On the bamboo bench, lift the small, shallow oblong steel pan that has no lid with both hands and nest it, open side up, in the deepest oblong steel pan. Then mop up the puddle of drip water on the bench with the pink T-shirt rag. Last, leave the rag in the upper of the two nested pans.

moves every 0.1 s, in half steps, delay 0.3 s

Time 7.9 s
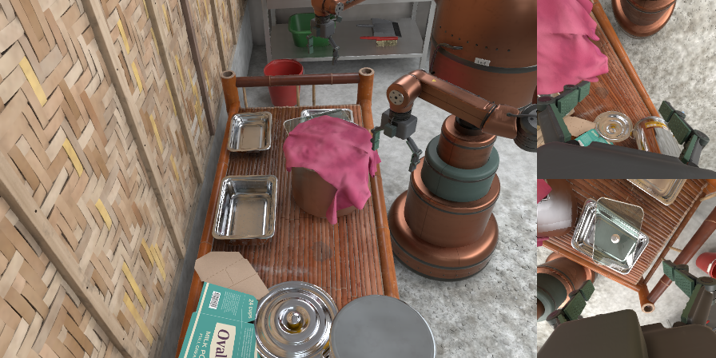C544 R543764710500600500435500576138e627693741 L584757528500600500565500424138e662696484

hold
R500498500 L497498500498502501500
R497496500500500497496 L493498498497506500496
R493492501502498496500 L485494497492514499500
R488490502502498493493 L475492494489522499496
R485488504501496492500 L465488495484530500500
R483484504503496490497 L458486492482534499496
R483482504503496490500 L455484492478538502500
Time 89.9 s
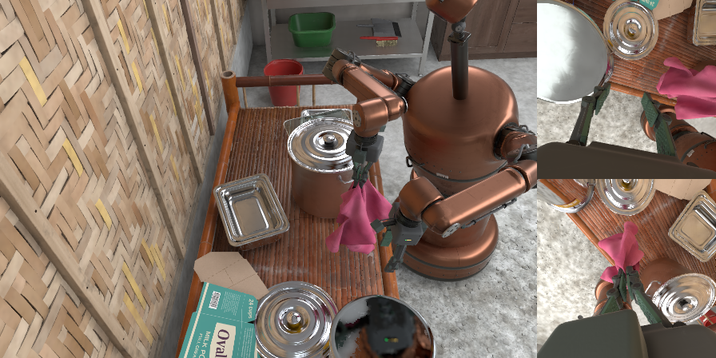C544 R552750498497600506410495544003e547700583 L563760436485598511504490599070e653708461

R500498503
hold
hold
hold
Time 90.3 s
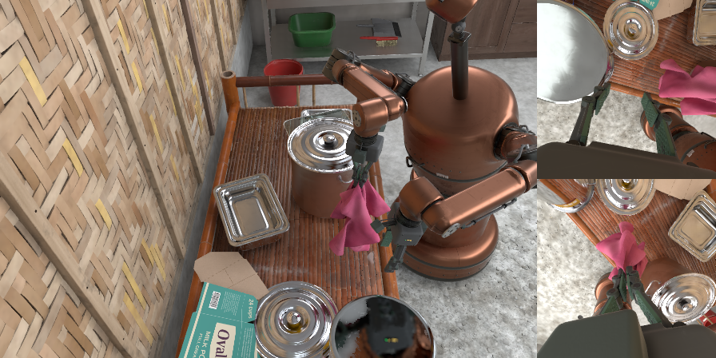C544 R552750499497600506410495544003e547700583 L563760436485598511504490599070e653708461

hold
hold
hold
hold
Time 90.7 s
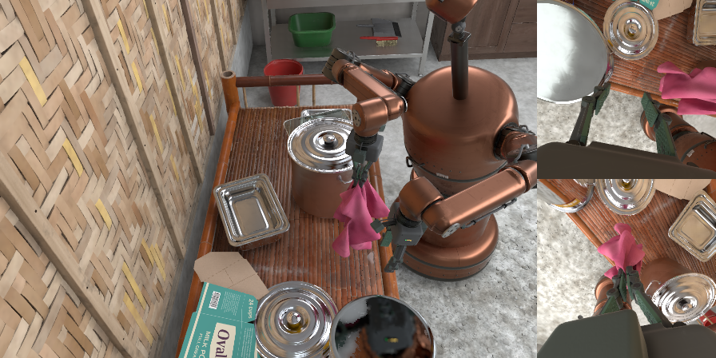C544 R552750499498600506410495544003e547700583 L563760436485598511504490599070e653708461

R500510500
R496526498501502502500
R490554497502504503500
R486580496504506502500e484526492
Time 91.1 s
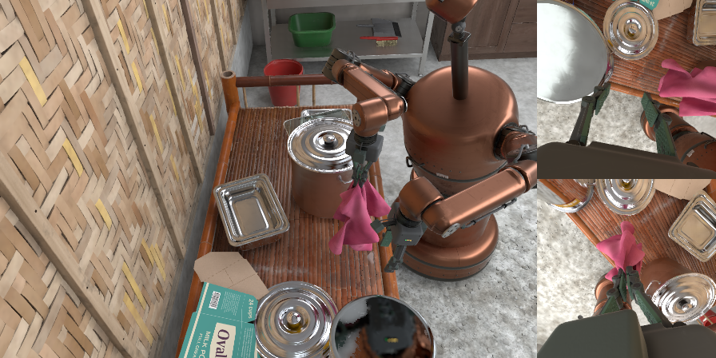C544 R552750499498600506410495544003e547700583 L563760436485598511504490599070e653708461

R484604492504506502500e479534493
R481616492504508502500e479540486
R480622491502508503500e478546479
R480622491502508503500e479548481
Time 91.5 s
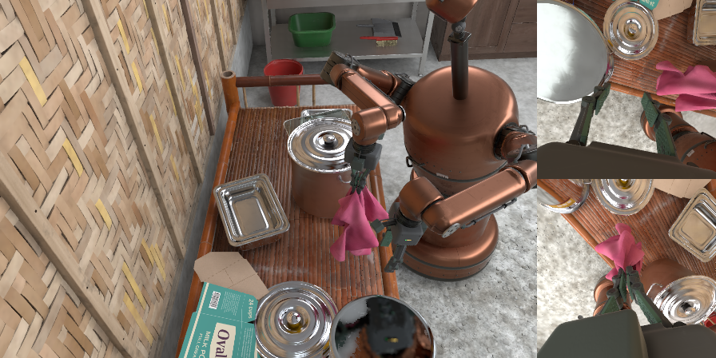C544 R550759498496600507411494546003e545703582 L563760436485598511504490599070e653708461

R480622491504508505500e483552478
R480620491504508505500e484556474
R480624491504508505500e488558472
R480626491502506503500e489560470
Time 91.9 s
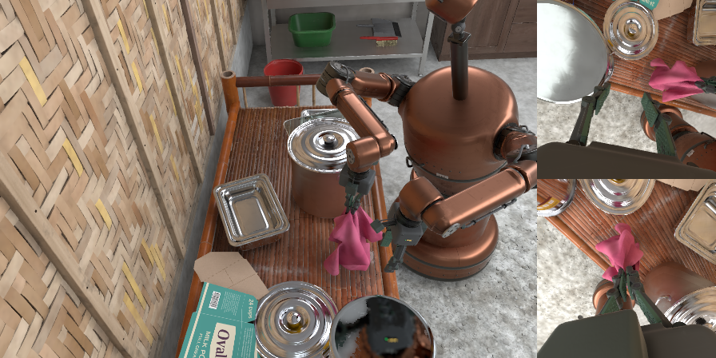C544 R546782496495599510414491550003e541711579 L563760436485598511504490599070e653708461

R478624492502508503500e492560473
R480620491502508503500e496562470
R480620491504508505500e501566466
R480622491504506505500e502570468
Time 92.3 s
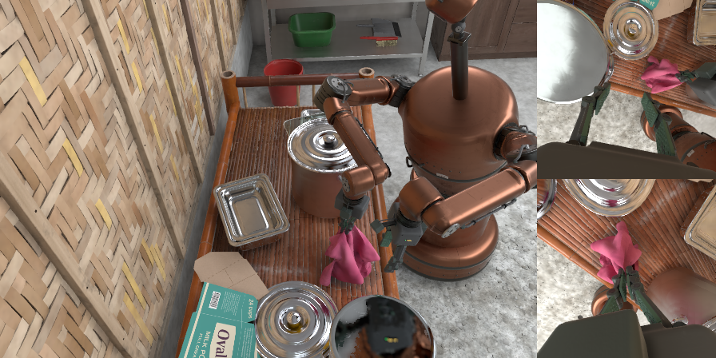C544 R542805494494599514417487554003e539722573 L563760436485598511504490599070e653708461

R477614490502506503500e503570469
R473600488500504503500
R469586487500504503500
R468574485
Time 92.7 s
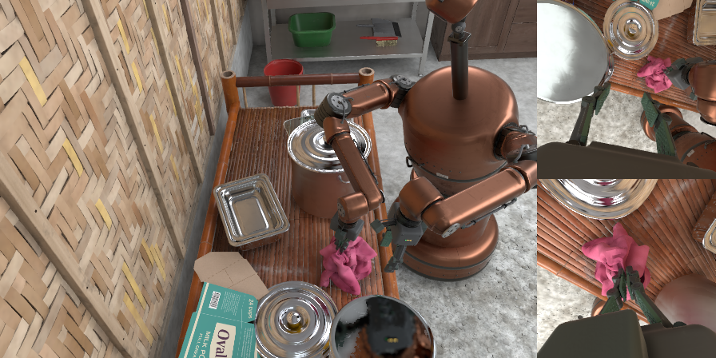C544 R539828493493598517420484557003e538735566 L563760436485598511504490599070e653708461

R465564485
R465558485
R469548487
R476538489
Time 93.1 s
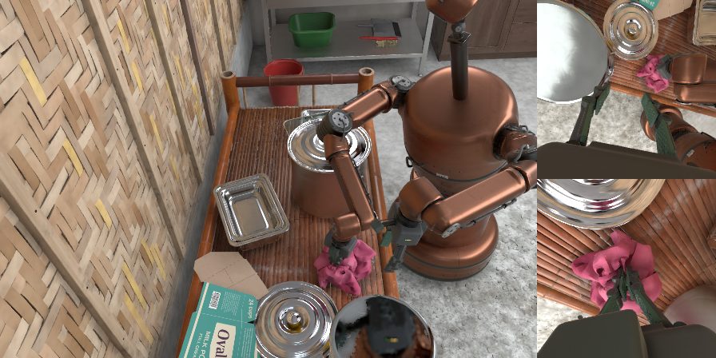C544 R533846490492598518421483559003e540747562 L563760436485598511504490599070e653708461

R487522493e511514491
hold
R499502498
hold
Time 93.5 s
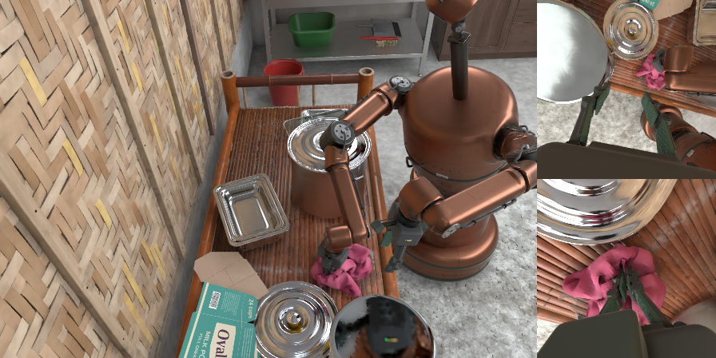C544 R527855487492598518421483559003e542757558 L563760436485598511504490599070e653708461

hold
hold
hold
hold
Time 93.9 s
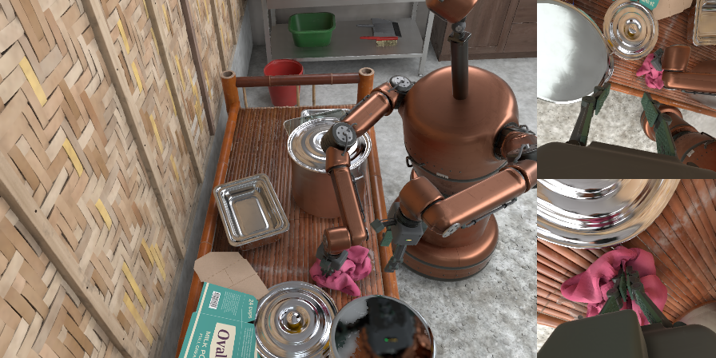C544 R526857487492598518421483559003e543757558 L563760436485598511504490599070e653708461

hold
R510500490
R524502478
R548506467
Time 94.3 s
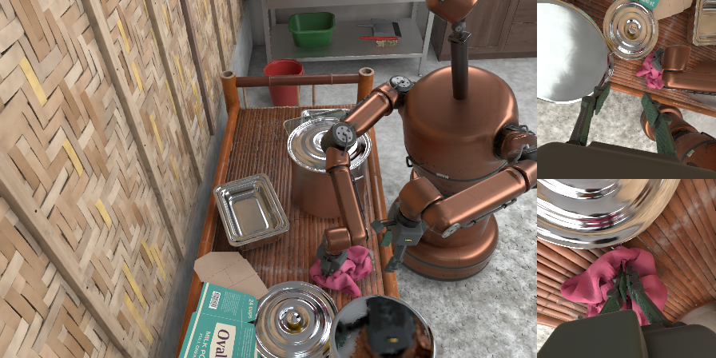C544 R526857487492598518421483559003e543757558 L563760436485598511504490599070e653708461

R567508462
R582508465
R590508469
R593508472
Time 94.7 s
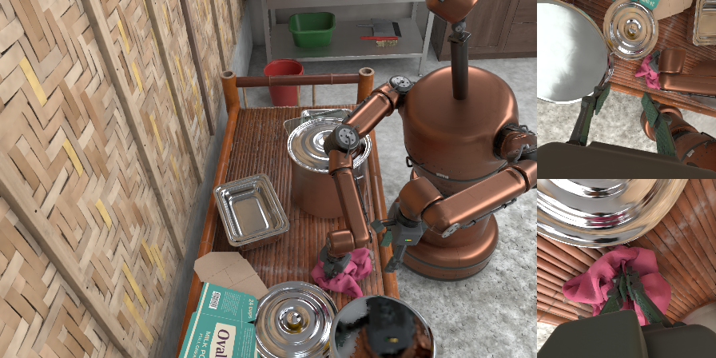C544 R530857484492598518421483559003e546759555 L563760436485598511504490599070e653708461

R593510472
R591512473
R591512479
R585514504
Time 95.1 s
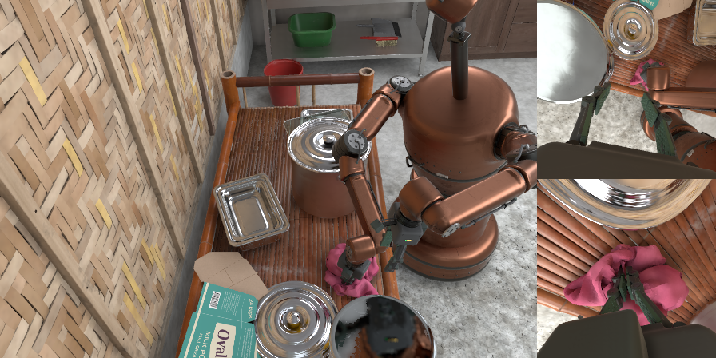C544 R546858477491598518421482559002e553761549 L563760436485598511504490599070e653708461

R577512533
R561510564
R543506586
R524500598
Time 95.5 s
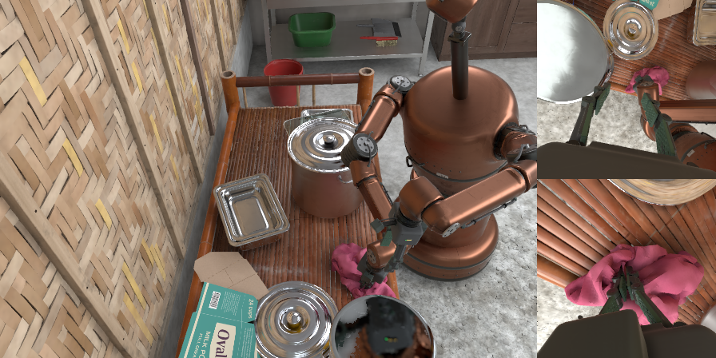C544 R561859473490598517422482559002e559761545 L563760436485598511504490599070e653708461

R513494602
R506490600
R503492600
R502492598
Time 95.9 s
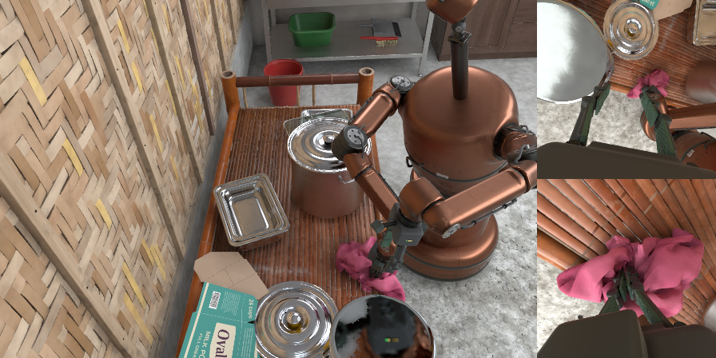C544 R571859486491598517421483559003e550755552 L563760436485598511504490599070e653708461

R500492597
R490492593
R474496590
R455500582
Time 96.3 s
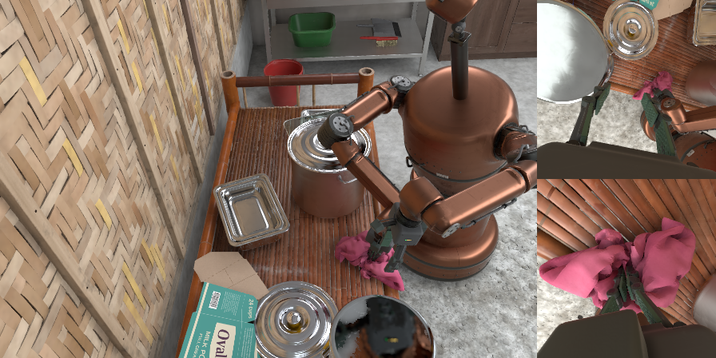C544 R572858505491598517421483559003e539749562 L563760436485598511504490599070e653708461

R444504570
R429504552
R415506532
R408502517
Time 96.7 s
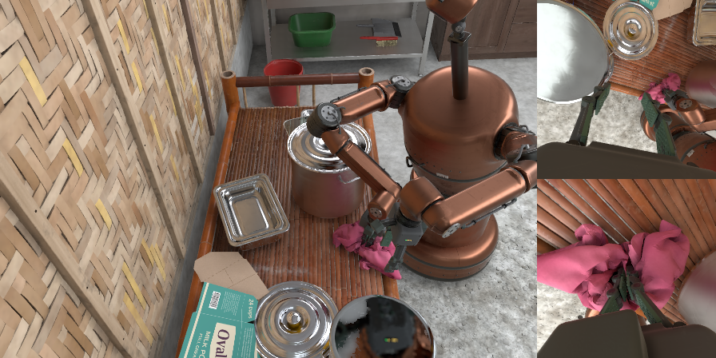C544 R568857521491598517421483559003e530745574 L563760436485598511504490599070e653708461

R408498507
R418498486
R433500461
R456504432
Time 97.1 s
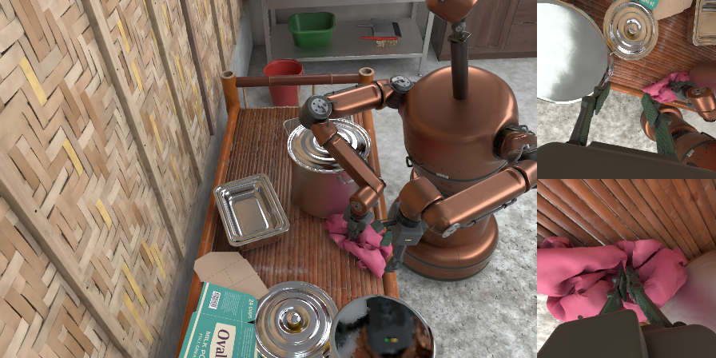C544 R553858529492598518421483559003e524745585 L563760436485598511504490599070e653708461

R475504415
R486504406
R492504404
R495506404
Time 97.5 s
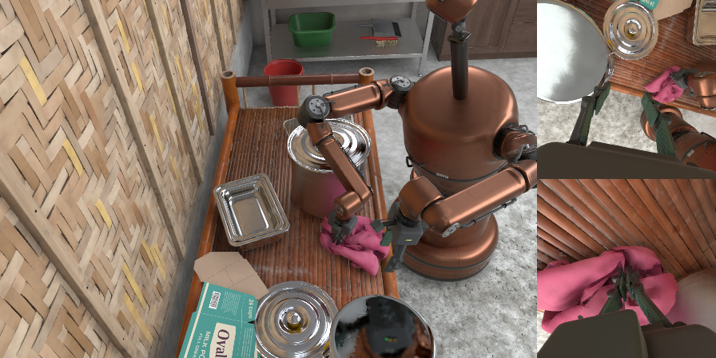C544 R540858523492598518421483559003e524748586 L563760436485598511504490599070e653708461

R500508403
R514510412
R533508420
R556510435
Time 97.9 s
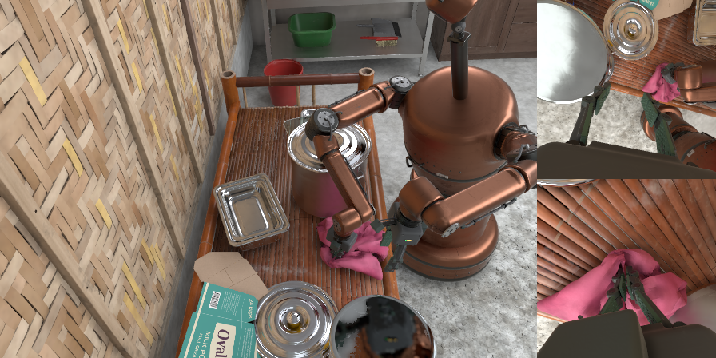C544 R537859505492598519421483559003e531754572 L563760436485598511504490599070e653708461

R574514451
R585516475
R592516500
R579514535
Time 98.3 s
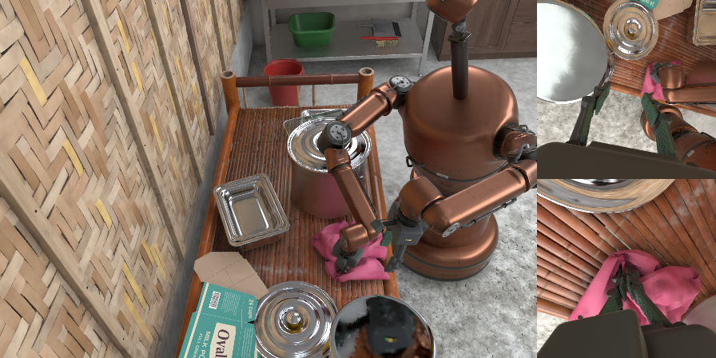C544 R542859490492598518422482559002e540760560 L563760436485598510504490599070e653708461

R560510565
R534506591
R515502603
R504496604
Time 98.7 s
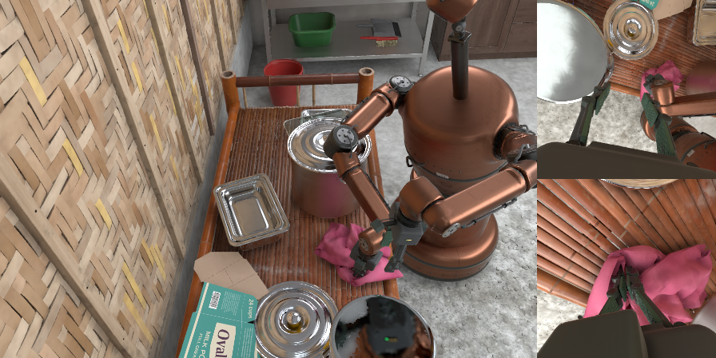C544 R557859487490598517422482559002e544759557 L563760436485598511504490599070e653708461

R497492602
R482490593
R467492580
R449494546
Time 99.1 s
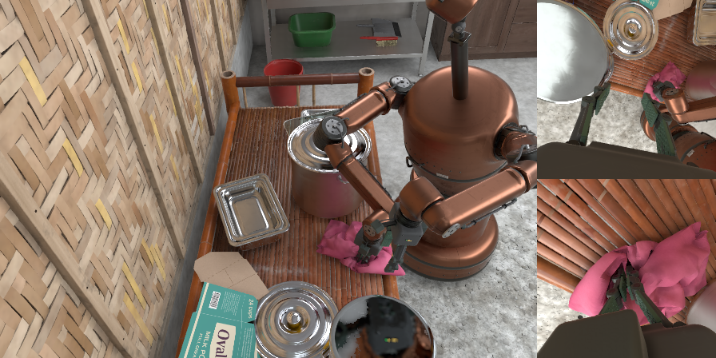C544 R561859503491598517421483559003e535755567 L563760436485598511504490599070e653708461

R438500506
R447500463
R466502435
R491502415
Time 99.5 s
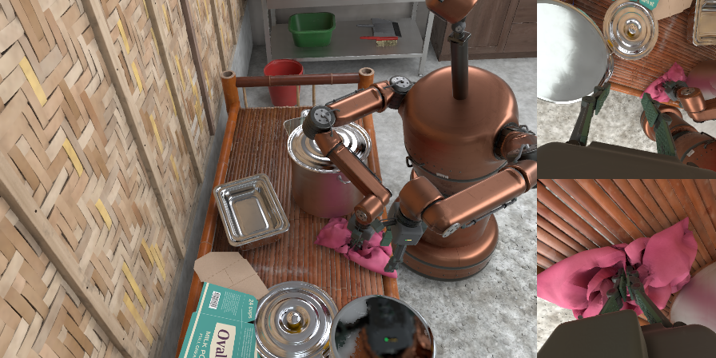C544 R556858518492598517421483559003e527752579 L563760436485598511504490599070e653708461

R507504410
R515506422
R514506440
R508504465
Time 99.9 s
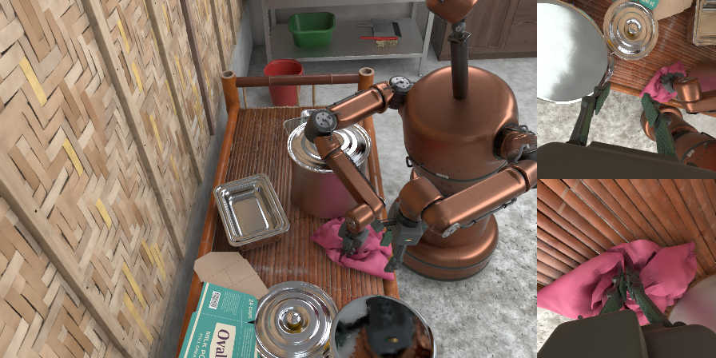C544 R549858508492598518421483559003e530755574 L563760436485598511504490599070e653708461

hold
hold
hold
hold
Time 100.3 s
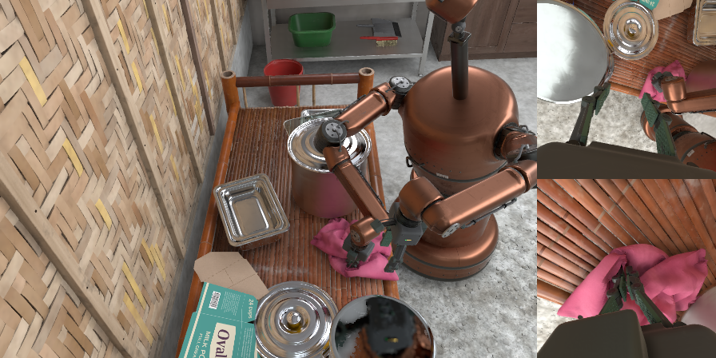C544 R551859496492598518421482559003e537759564 L563760436485598511504490599070e653708461

R501494502
R500484503
R497466502
R495450504497500500500
